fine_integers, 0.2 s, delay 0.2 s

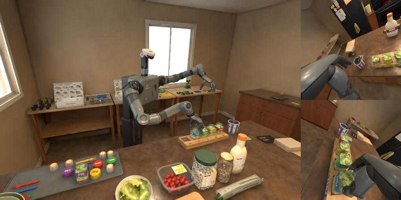R 560 18 114, -2 -1 -100, 89 46 -2, 41, tips 17 14 124, 26 72 125, 6 72 125, -14 43 56. L 514 382 359, 1 -1 -100, -100 0 -1, 96, tips 17 13 122, 29 -106 123, 6 -107 125, -18 -107 121. Base. Camera 856 -1038 701, -55 77 -32, 81 58 1
55960,1796,11373,-16210,-26715,286,4112,1686,1439,12377,2585,7248,12480,560,7155,12467,-1357,4290,5618,51404,38232,35860,22168,-22229,151,9600,1694,1268,12195,2906,-10599,12349,560,-10690,12459,-1799,-10701,12099,0,0,0

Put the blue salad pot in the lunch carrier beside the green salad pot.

55836,1777,10857,-16215,-26701,306,2609,1764,3164,12076,2489,6288,12278,560,6381,12169,-1346,4294,5610,51348,38175,35911,22172,-22233,153,9600,1694,1268,12195,2906,-10598,12349,560,-10690,12459,-1799,-10701,12099,-2,0,-4
